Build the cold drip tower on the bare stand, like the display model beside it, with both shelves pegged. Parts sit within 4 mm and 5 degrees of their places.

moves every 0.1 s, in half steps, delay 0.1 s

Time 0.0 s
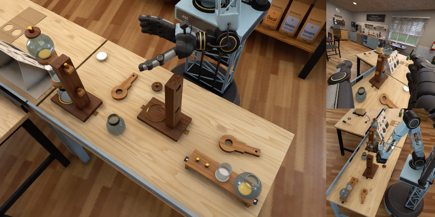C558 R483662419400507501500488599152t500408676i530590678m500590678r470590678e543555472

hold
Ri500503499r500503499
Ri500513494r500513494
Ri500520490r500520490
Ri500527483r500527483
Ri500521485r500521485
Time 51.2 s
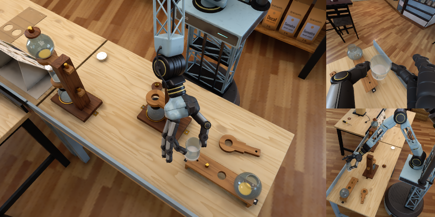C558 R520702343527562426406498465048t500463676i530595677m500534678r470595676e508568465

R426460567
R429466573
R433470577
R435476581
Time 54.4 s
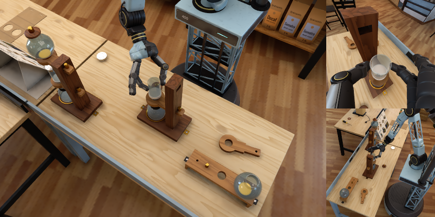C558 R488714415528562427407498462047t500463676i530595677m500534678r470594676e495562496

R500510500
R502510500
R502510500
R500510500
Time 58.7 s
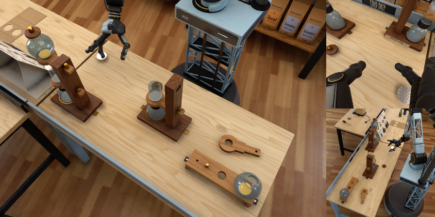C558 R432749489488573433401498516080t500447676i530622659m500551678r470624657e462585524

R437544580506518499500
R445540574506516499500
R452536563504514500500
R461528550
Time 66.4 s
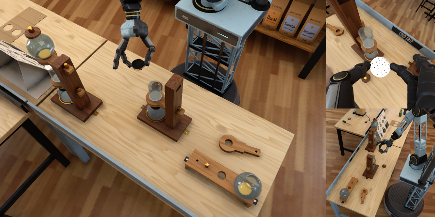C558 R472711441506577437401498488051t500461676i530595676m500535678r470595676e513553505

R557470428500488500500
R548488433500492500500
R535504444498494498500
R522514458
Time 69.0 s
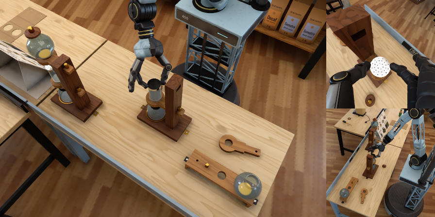C558 R488711415512577437402498478051t500461676i530595676m500535678r470595676e514554496

R500500500
hold
hold
hold
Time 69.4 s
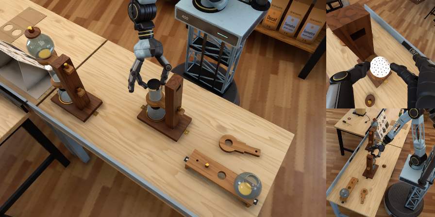C558 R488711415512577437402498478051t500461676i530595676m500535678r470595676e514554495

R500498500
hold
Rt500509498m500485497
Rt500499503i500499501m500496502
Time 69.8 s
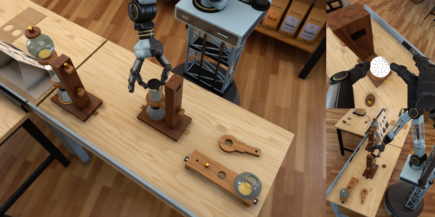C558 R488711415512577437402498478051t500461676i530595676m500535678r470595676e514554495

Rt500478507i500498501m500520506r500498501
Rt500458504i500496502m500537505r500496502
Rt500453497m500542500
Rt500466494m500530496
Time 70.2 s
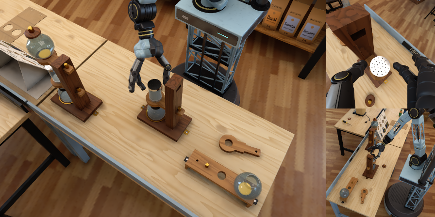C558 R488711415512577437402498478089t500442682i530593677m500554684r470593677e514554495

Rt500484495m500521494
Rt500492497
Rt500494498m500507498
R500496502t500499499i500497500m500500499r500498500
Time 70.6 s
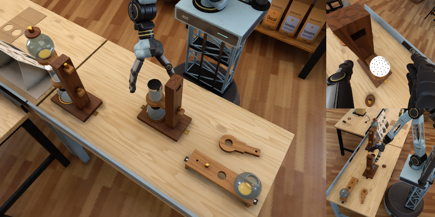C558 R488711415512577437402498478152t500410677i530591678m500588679r470591678e514554495

R501478510t500505500i500494500m500494500r500494500
R503458512500496500500t500509500i500492500m500491500r500491500
R516448498502482502500t500510500i500491500m500490500r500490500e552482519
R524450482506468501500t500510499i500490499m500490499r500490499e547488504
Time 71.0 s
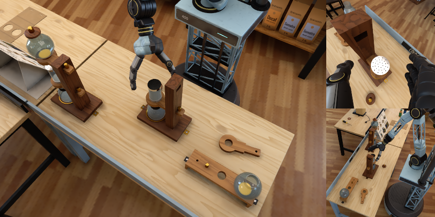C558 R488707416513577437403498477146t500413677i530584679m500583679r470584678e519552498

R535452466508456503500t500508499i500490499m500490499r500490499e532492495
R539450462508448503500t500507500i500490500m500490500r500490500
R542452460509444505500t500506500i500495500m500495500r500495500
R542458458511442505500t500507499i500495500m500496500r500495500
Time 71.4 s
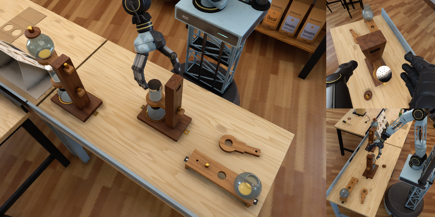C558 R495696411528580446413497450123t500424676i530571678m500570678r470571678e526550499

R546464459509444505500t500502500i500499500m500499500r500499500
R549470463507444505500i500497500m500496500r500496500
R555478465507444507500t500499500m500499500r500498500
R557484466505444508500t500503499
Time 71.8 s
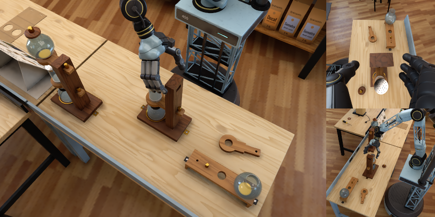C558 R505688403542584466441498419115t500428676i530568678m500566678r470567678e527551494

R559494470505444508500t500503500m500499500r500499500
R560500474503444508500t500507501i500497501m500497501r500497501
R560506478503444508500t500501500i500499500m500500501r500500501
R560510480501444508500t500501500m500501500r500501500
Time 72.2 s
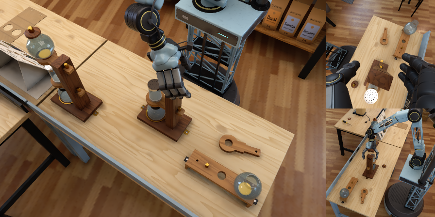C558 R518687397546588488478498402110t500431676i530565678m500564678r470565678e526553486

R559516482501444510500i500501500e496514462
R557522484499444510500i500501500
R547524485499452508500
R535520489499462506500e524510461
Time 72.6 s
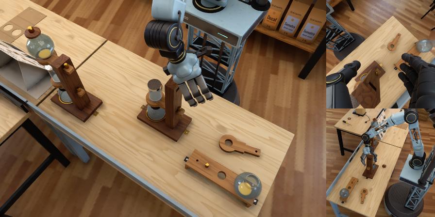C558 R530690394541591507520499402110t500432676i530565678m500565678r470565678e526556477

R527518491498470504500e543506464
R527518493498472504500e549506465
R525520492499470506500e547508465
R523522490497470506500e549508465
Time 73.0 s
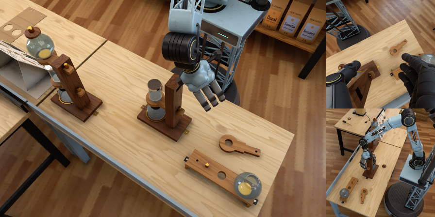C558 R537694392535592516544499410110t500432676i530565678m500565678r470566678e533558469

R523522490496468504500e551510467
R525526492496468504500e551512467
R525530492497464506500e555514467
R527530489497462506500e559514466
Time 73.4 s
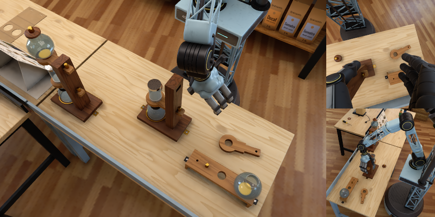C558 R541699390528594521564499423110t500432676i530565678m500565678r470566678e543560462

R527534487495458507500e563518466
R529540487492454505500e567520467
R531544489492450505500e569522469
R531548487492446505500e570524471
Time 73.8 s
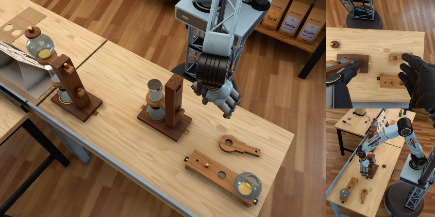C558 R547707388517595524584499446110t500432676i530565678m500565678r470566678e556564455

R529552485490444505500e568524473
R529552485490444505500e562524478
R529554487490444503500e554522481
R527556487490444501500e548522481
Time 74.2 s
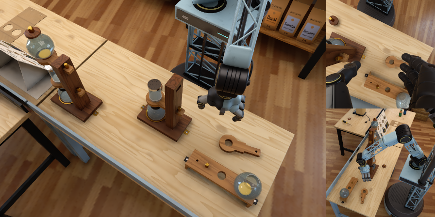C558 R553718385505597523599499483110t500432676i530565678m500565678r470566678e570569449

R527556487490444501500e544522482
R525556488490446499500e545524484
R525558486490446497500e544528482
R525560486490444497500e542530480
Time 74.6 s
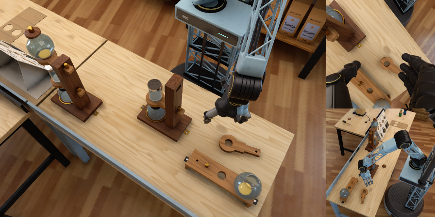C558 R558729382496599517597499524110t500432676i530565678m500565678r470566678e580574445

R525562486490444497500e536530478
R523562486489444495500e530532475
R523564486491444493500e521534472
R523566484491444493500e511536469
